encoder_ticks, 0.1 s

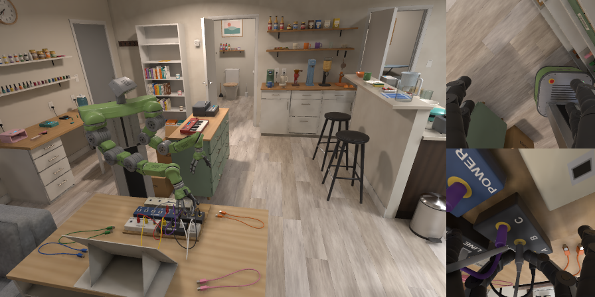R joints -25 44 31 23 19 -86 -53, 731 80 846, 44 10 -89, -23 97 0, 126, tips 18 -84 143, 18 82 143, -18 11 145, -18 -15 147. L joints 34 -39 94 63 74 -164 130, 362 386 853, 0 0 -100, 0 -100 0, 126, tips 18 74 147, 18 -74 147, -18 -74 147, -18 74 147. Torso joints 606. Base. Camera 1777 -420 1775, -73 53 -43, 60 80 -4
1764,2548,2403,2314,2270,1069,1444,126,18,-84,143,18,82,143,-18,11,145,-18,-15,147,2431,1600,3116,2770,2889,186,3530,126,18,74,147,18,-74,147,-18,-74,147,-18,74,147,606,0,0,2048

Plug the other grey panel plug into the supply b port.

1763,2549,2401,2313,2270,1070,1444,126,18,-84,143,18,83,143,-18,24,142,-18,-31,146,2432,1599,3117,2771,2890,186,3530,126,18,74,147,18,-74,147,-18,-74,147,-18,74,147,606,0,0,2048
